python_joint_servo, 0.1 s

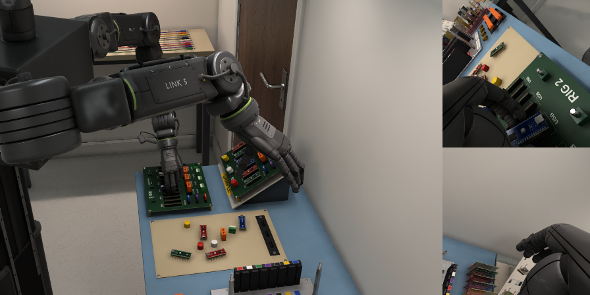R joints 122 34 -112 104 79 -67 73, 560 -100 502, 0 0 -100, 100 0 0, 81, tips 13 -10 103, 18 89 104, 3 90 105, -11 90 102, -24 88 86. L joints 13 80 -91 87 22 27 5, 199 417 39, 9 2 -100, -44 90 -2, 27, tips 12 -19 104, 20 -60 106, 5 -59 105, -8 -35 54, -18 -33 48. Torso joints 922. Base. Camera 640 -829 1020, -19 82 -54, 97 24 3
right.servo_j([2.128, 0.593, -1.958, 1.813, 1.382, -1.169, 1.273])
right.gripper.move(0.081)
right.move_thumb(0.013, -0.010, 0.103)
right.move_index(0.018, 0.089, 0.104)
right.move_middle(0.003, 0.090, 0.105)
right.move_ring(-0.011, 0.090, 0.102)
right.move_little(-0.024, 0.088, 0.086)
left.servo_j([0.229, 1.404, -1.588, 1.517, 0.385, 0.475, 0.094])
left.gripper.move(0.027)
left.move_thumb(0.012, -0.019, 0.104)
left.move_index(0.020, -0.060, 0.106)
left.move_middle(0.005, -0.059, 0.105)
left.move_ring(-0.008, -0.035, 0.054)
left.move_little(-0.018, -0.033, 0.048)
torso.move(0.922)
base.move(0.000, 0.000, 0.000)

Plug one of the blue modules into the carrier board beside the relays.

left.servo_j([0.230, 1.425, -1.586, 1.543, 0.387, 0.468, 0.097])
left.gripper.move(0.028)
left.move_index(0.020, -0.059, 0.105)
left.move_middle(0.005, -0.060, 0.105)
left.move_ring(-0.008, -0.034, 0.055)
left.move_little(-0.018, -0.033, 0.049)
